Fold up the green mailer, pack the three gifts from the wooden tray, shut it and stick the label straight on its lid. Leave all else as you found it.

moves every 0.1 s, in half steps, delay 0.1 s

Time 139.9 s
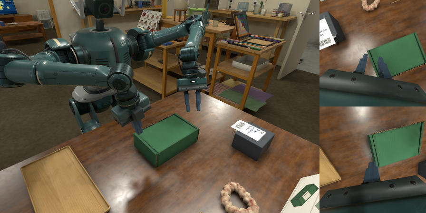C533 R487599369518598513575478563000e402545369 L539601407514590460401512492035e547536501

R498502466500500502500 L600508529494546434500e513504555
L612514528498548428511e517522553
L616514528502546424500e523546555
L612516526506540426505e523556551
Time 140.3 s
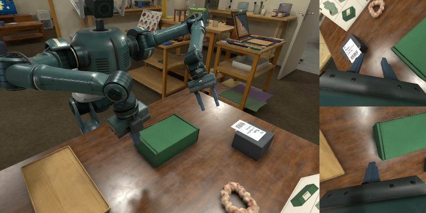C533 R487600361516598514575479563000e404546368 L559602413537577447420555524055e550537513

L593516515507528440500e518554533
L572516504504518456500e513546517
L546516493503510476500e506526498
R500500500 L523514489
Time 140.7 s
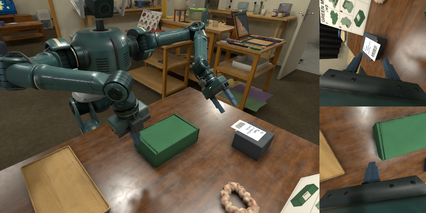C533 R487600361516598513575479563000e404546368 L579605417554559440458581542060e553548520

hold
L502502498
L500500500498500500500
L500500500
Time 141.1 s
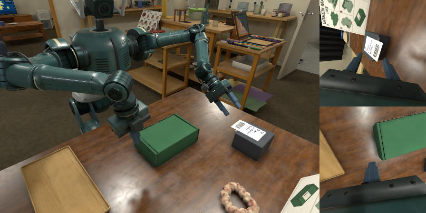C533 R487600361516598513575479563000e404546369 L582607415555558439462582543060e554549519

hold
hold
L506506494
L511514487
L517524479
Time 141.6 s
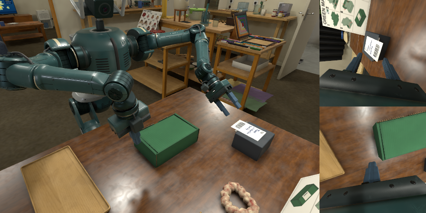C533 R487599361516598513575479563000e404546369 L582608415555557439462582542060e554550519

L521528473
L524532471
L522532471
L519526477
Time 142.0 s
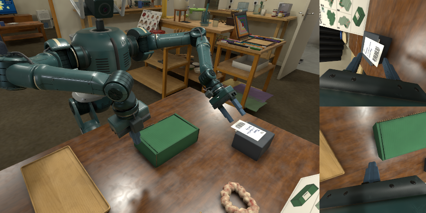C533 R487600361516598513575479563000e404546369 L587613410555557439462582542060e554553512

L513516485
L506508492
hold
hold
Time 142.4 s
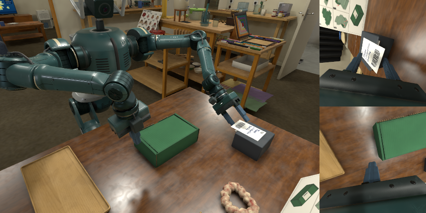C533 R487600361516598513575479563000e404546369 L590617406555557439462582542060e554556508

L500500502500502500460
L500500502500502500460
L500500500500500500460
L500500500500500500460
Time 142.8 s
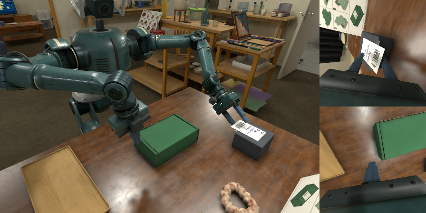C533 R487600361516598513575479563000e404546369 L590617406554557438462582543052e554556508

L500500500500500500462
hold
hold
hold
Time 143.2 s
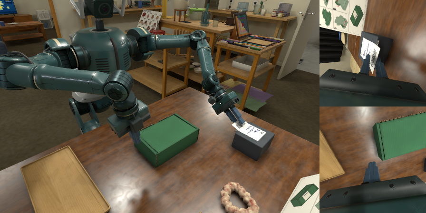C533 R487599361516598513575479563000e404546369 L589617407554557438462582543011e554556509

hold
hold
hold
hold
L496492504
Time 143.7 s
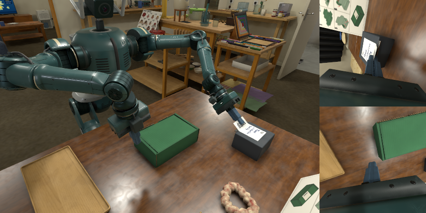C533 R487599361516598513575479563000e404546368 L590617406555557438462582542000e554556508

L492476508e498476508
L487454515
L485438517
L479428521
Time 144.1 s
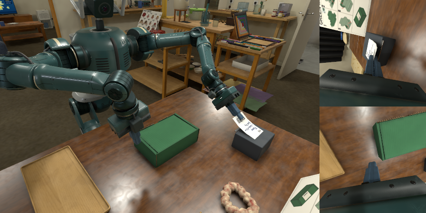C533 R487599361516598513575479563000e404546368 L588612408554557438462582543000e553552511

L471424522
L449434515
L426454506502500502500e490464505
L402478495504500502500e489468483
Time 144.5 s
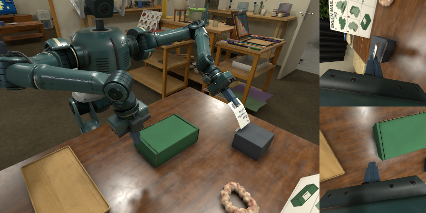C533 R487600361516598513575479563000e404546368 L579596412554557438462582543000e552544517

L387494486504500502500e488474465
L381504483502500504500e487484451
L381506483502502504500e485484443
L379506483504502504500e480482435
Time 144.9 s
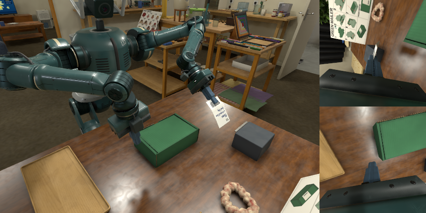C533 R487600361516598513575479563000e404546368 L556594409553559439461580544000e550539511

L379506479e474482425
L381506477504502504500e466484420
L382506474e459486416
L380504473502502504500e451488413
